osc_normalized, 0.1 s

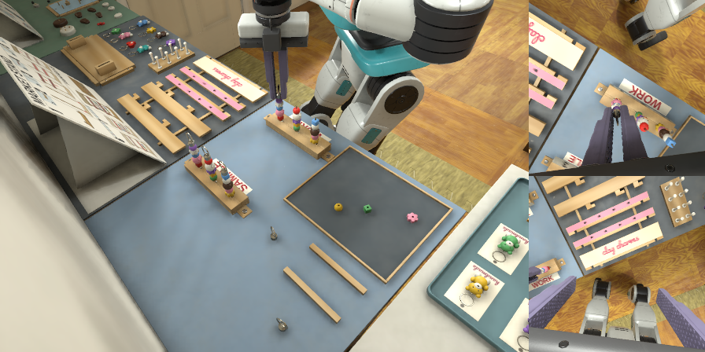R 367 69 262, 0 0 -100, 0 -100 0, 128. L 319 293 102, -1 1 -100, -95 31 1, 12. Base. Camera 423 913 565, -5 -64 -77, -98 18 -8

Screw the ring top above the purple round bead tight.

[0.000, 0.000, 0.000, 0.000, 0.000, 0.000, -1.00, 0.000, 0.000, 0.000, -0.006, 0.004, -0.347, 0.87, 0.000, 0.000, 0.000]
